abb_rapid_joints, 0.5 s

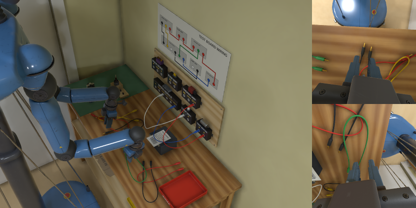R joints 18 -3 101 13 -105 64, 394 -266 125, -5 24 -97, -98 -18 0, 22. L joints -27 10 81 4 -104 -160, 401 30 100, -23 4 -97, 14 99 1, 22. Torso joints 832. Base. Camera -53 -1192 1437, 39 62 -68, 85 -53 0
T_ROB_R: MoveAbsJ [17.6,-2.5,100.8,12.5,-104.7,64.3], vmax, fine, tool0;
T_ROB_R: g_MoveTo 22.5;
T_ROB_L: MoveAbsJ [-27.5,10.3,81.2,4.2,-104.1,-159.7], vmax, fine, tool0;
T_ROB_L: g_MoveTo 22.5;
Set_torso [832.4];
Set_base [0.0,0.0,0.0];

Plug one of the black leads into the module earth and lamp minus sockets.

T_ROB_R: MoveAbsJ [21.7,-3.5,100.5,15.9,-104.2,66.6], vmax, fine, tool0;
T_ROB_L: MoveAbsJ [-25.9,20.2,56.6,7.4,-102.1,-162.9], vmax, fine, tool0;
Set_base [-0.1,0.0,0.0];
